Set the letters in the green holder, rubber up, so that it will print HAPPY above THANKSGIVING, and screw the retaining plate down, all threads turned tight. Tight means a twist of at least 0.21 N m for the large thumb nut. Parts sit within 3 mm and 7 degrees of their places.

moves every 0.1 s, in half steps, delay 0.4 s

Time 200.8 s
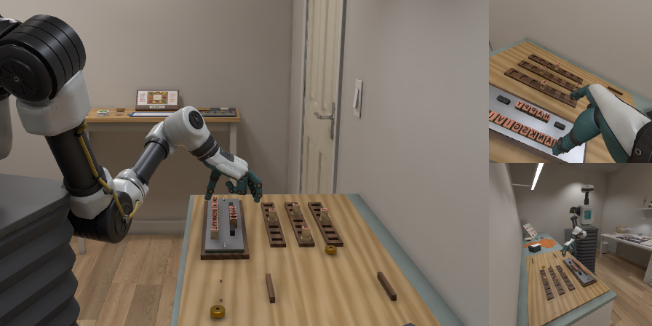C515 R496605559500597524600499502096t515488623i523604625m506606626r490540568l478538562e437587480

B517549451
B520555445
B522558441
B521557442
B519553446
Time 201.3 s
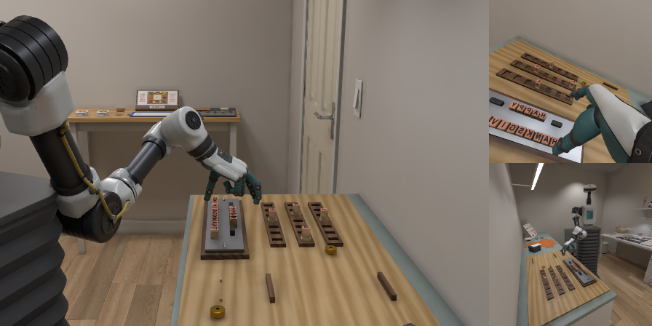C515 R494605556503597524600499492096t516488623i523604625m506606626r490540566l479539560e426587485

B516545455
B512535464
B508521478
B503508491
R505498491
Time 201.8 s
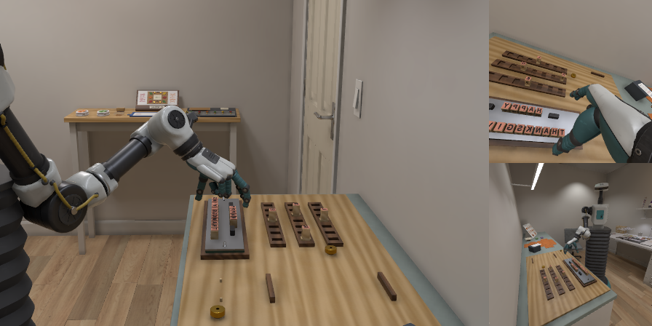C515 R489605553508597523596499472096t516488623i523604625m506606626r490540566l479539560e409587495

hold
hold
hold
hold
hold
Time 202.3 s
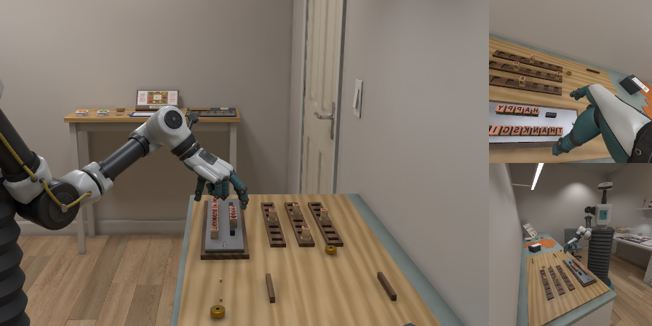C515 R490605551508597523595499468096t516488623i523604625m506606626r490540566l479539560e407588497

hold
hold
hold
hold
R497496499t499502501i500499501m500499500
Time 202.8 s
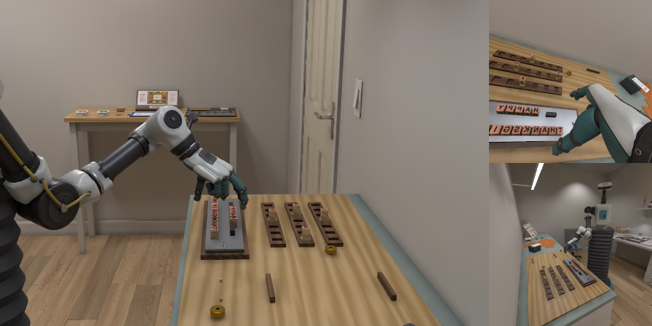C515 R489605552508597523595499468096t516488623i523604625m506606626r490540566l479539560e406587497

R495498489t499517502i500488501m500488500
R497500473498502501500t500516502
R499504451496504502500i500489500m500489500
R501506430494504502500t500504500i500491500m500489500
R500508407493504503500i500490500m500489500
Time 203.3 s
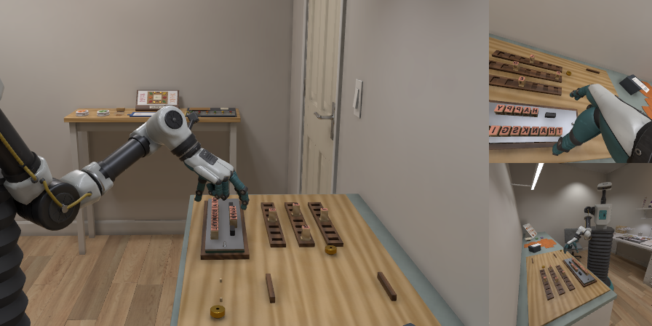C515 R489605551508597523595499468095t515491624i523600626m506603626r490540566l479539560e406588497

R501508393491506504500t500501498i500490500m500488500
R501510387488506503500t500506499i500490500m500488500
R501510387488506503500t500509499i500495499m500495499
R501512387489506505500t500510500i500496500m500495500
R503512386491508504500t500501500i500498500m500498500
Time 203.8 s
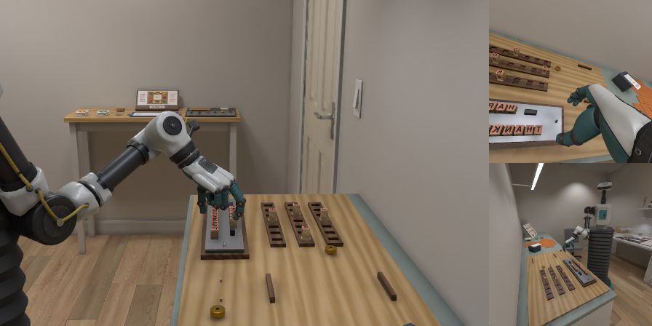C515 R490607533507598518594500465063t515504625i523582626m506583626r490540566l479539560e408592483

R503512386491508504500t500503500i500496500m500495500r500501499l500500499
R503512386491506504500t500504500i500499500m500499500r500501500l501500500
R501510387489506505500t500505500
R501512389489506505500t500501500m500500499
R502518391490506506500t500503500m500501500
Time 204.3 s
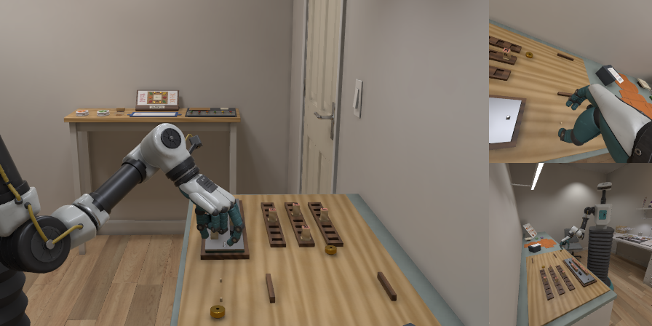C515 R490611507505599510592499460047t515513624i523575626m506575626r490540566l478539560e413594462

R502524400492506506500t500502500
R501536430
R500544463496502502500
R500542489
R498530501
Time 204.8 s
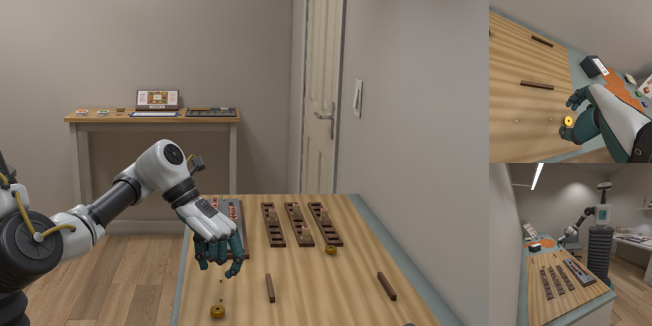C515 R491616477501600501589500455041t515518624i523574626m506575625r490541566l479539560e424576420

R500514504
hold
hold
hold
hold
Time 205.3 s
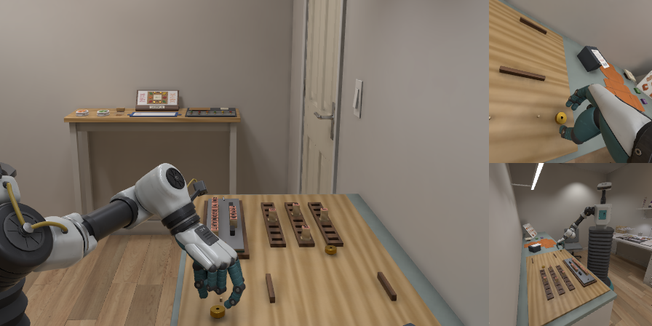C515 R491624472500600500589500454040t515519624i523574626m506575625r490541566l479539560e421576417

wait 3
R500498504
hold
R500498504
hold
hold
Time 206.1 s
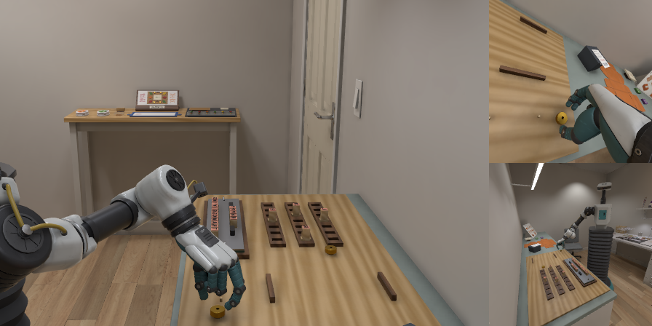C515 R491624472500600500589500454040t515519624i523574626m506575625r490541566l479539560e421576417

hold
R499514503
R500528504
R499532503
R499522503t500505500i500494500m500495500
R499512503
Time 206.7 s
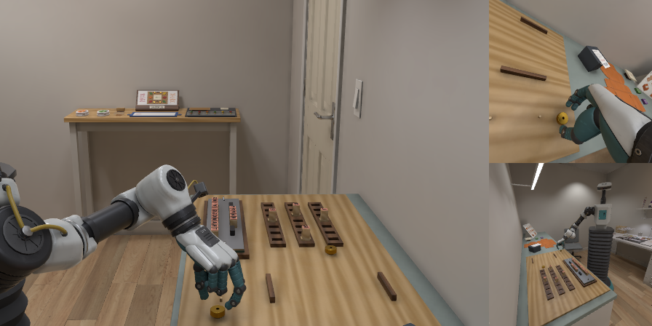C515 R491625472500600500589500454040t515519624i523574626m506575625r490541566l479539560e420577418

Rt500505500i500494500m500495500
Rt500505500i500494500m500495500
Ri500494500m500495500
Rt500505500i500494500m500495500
Rt499500500i500498500m500495500
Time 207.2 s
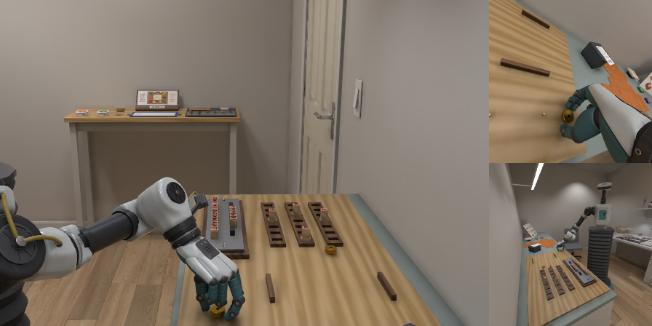C515 R491631472500600500589500454033t515522625i523569626m506571625r490541566l479539560e417581421

Rm500497500
Rt500507498i500495498m500498498r500500499l500500499
Rt501514497i499493498m500497498r500500497l500500498
R499494503l501500497
R499484503r500500497
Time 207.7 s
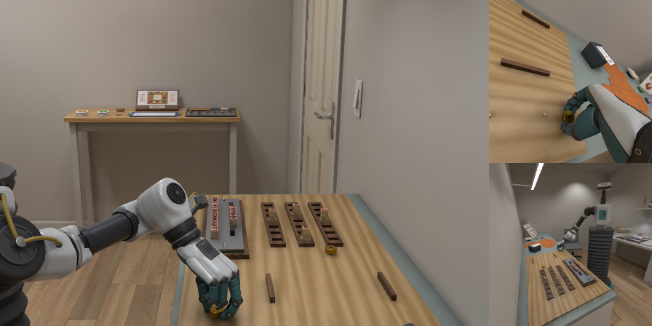C515 R491631472500600500589500454023t515525625i524563626m506564626r490541566l479539560e417581421

R501468502t501510497m500495498r500500497l501500497
R501444502i499493498r500500497
R499426509500496500500r500500497l500500498
R499428539500476500500t502511498r500500497l500500498
R498446574500452500500t502513497i499492498l500500498
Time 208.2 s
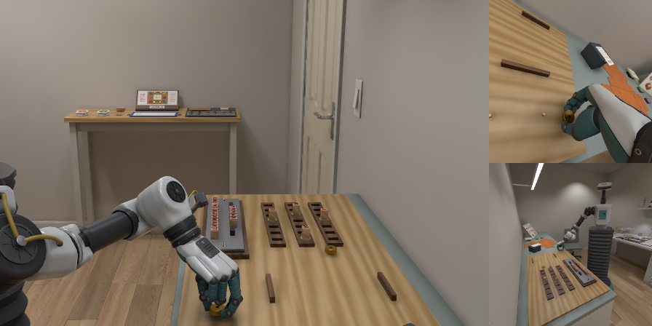C515 R491628472500600500589500454021t515528624i524562626m506564625r490540562l480539556e418579420

R498468605500432500500t502514496i499492497m500494498r500501497l500501498
R498486620500424500500t501515496i498491497
R499494624500420500500l500501499
R499498624500418500500r499501499l500501499
R501498621500418500500l500501499
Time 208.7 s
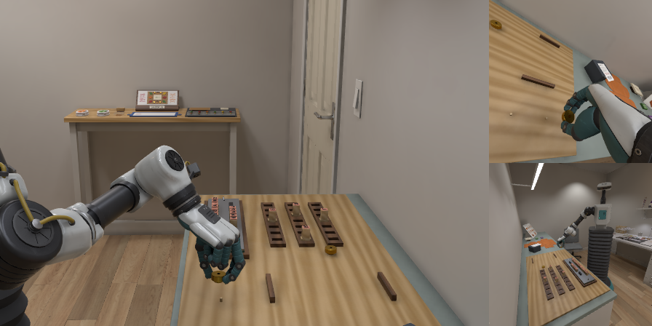C515 R491615484500600500598500480020t515528624i524562626m507564625r490540558l479539553e424577421

R499498622502418499500
R499496622502420499500t502515496m499494498r500502499l500501500
R498496620502420499500
R500498608500428500500
R500500593500438500500
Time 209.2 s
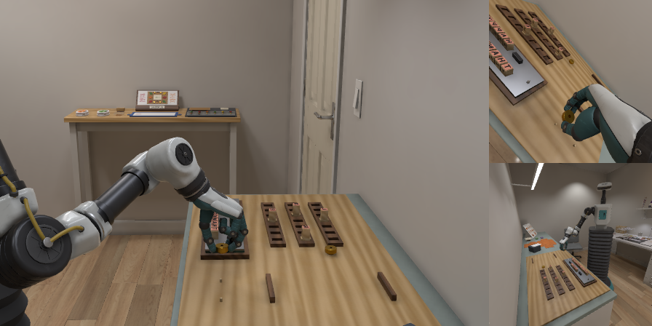C515 R492615513500600499589500546020t515528624i524562626m507564625r490542556l478541551e421588442

R498502568502456499500
R496504543502472499500
R496504517502486499500
hold
R497498499
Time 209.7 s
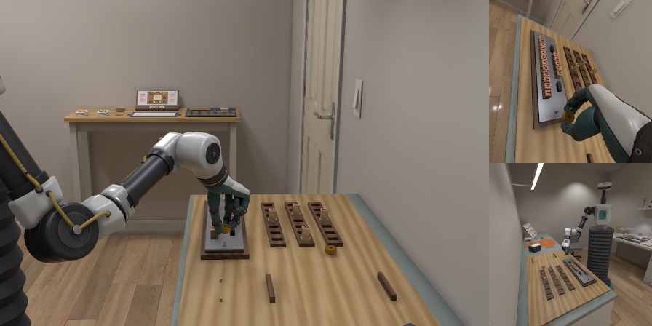C515 R492615538500600499551500586020t515528624i524562626m506564625r490543556l478542551e426588463

hold
hold
hold
hold
hold
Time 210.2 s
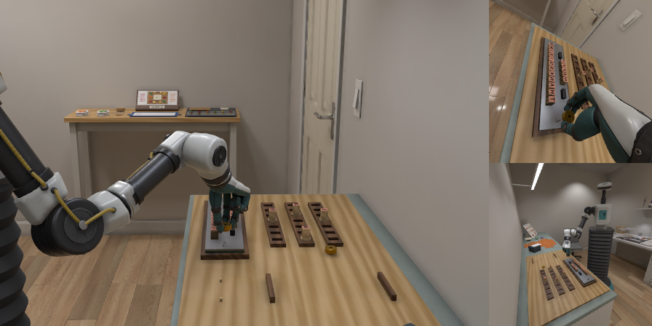C515 R492616540500600500546500589020t515528624i524562626m506564625r490543556l478542551e426588465

R497496499
R496496495
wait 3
R497504499
R495512498
R495518498
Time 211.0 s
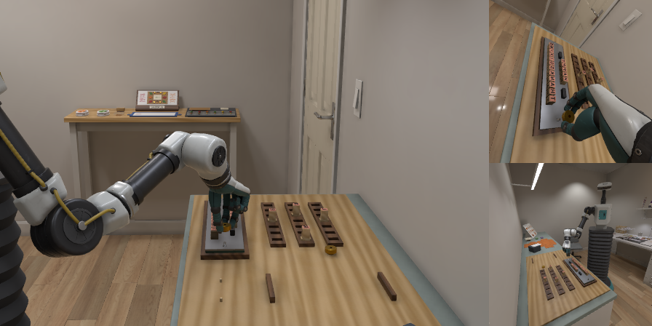C515 R492616540500600500546500589020t515528624i524562626m506564625r490543556l478542551e426588464

R496518500
R498516501500500500500
R498514501
R498510501
R497508499
R497508499
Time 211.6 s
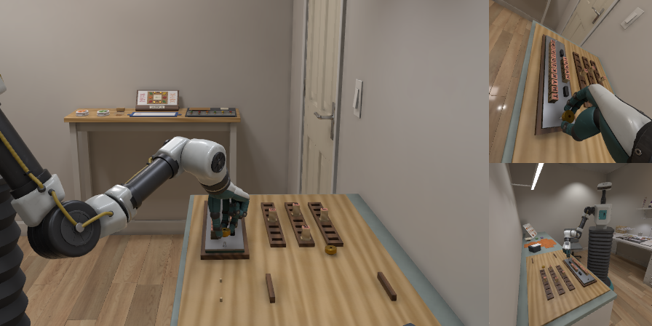C515 R491620539500600500546500589020t515528624i524562626m506564625r490543556l478542551e425589464

R497508499
hold
hold
R496498502
R498494501
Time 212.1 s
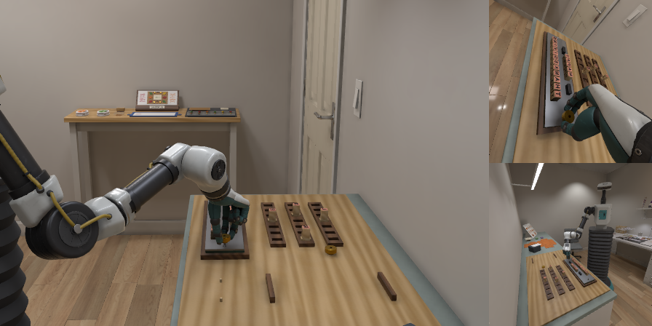C515 R491623539500600500546500589020t515528624i524562626m506564625r490543556l478542551e424589464

R498494501
R498494501
Rt500515496
R498496501
R498500501
